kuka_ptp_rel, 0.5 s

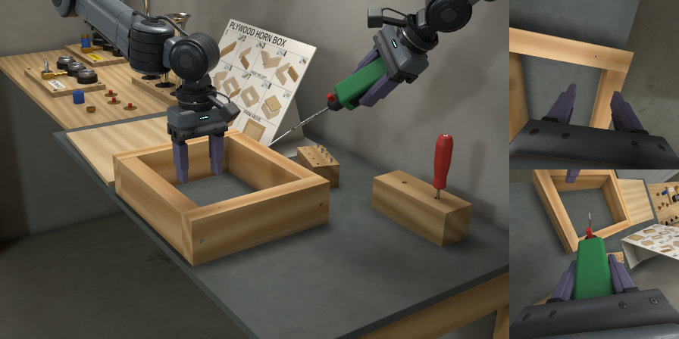R joints 34 54 -65 116 -58 -3 152, 302 -100 280, -16 63 -76, 35 76 55, 46. L joints -2 32 -93 116 34 -83 140, 48 57 142, 0 0 -100, -99 16 0, 58. Torso joints 762. Base. Camera -596 -820 612, 61 69 -40, 75 -66 0

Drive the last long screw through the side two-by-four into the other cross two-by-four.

R: PTP_REL {A1 -14.80, A2 12.72, A3 1.27, A4 -8.67, A5 14.98, A6 22.05, A7 5.15}
R: GRIP(36.5)
L: PTP_REL {A1 -9.30, A2 -11.53, A3 30.15, A4 -5.34, A5 -9.61, A6 -3.70, A7 -18.52}
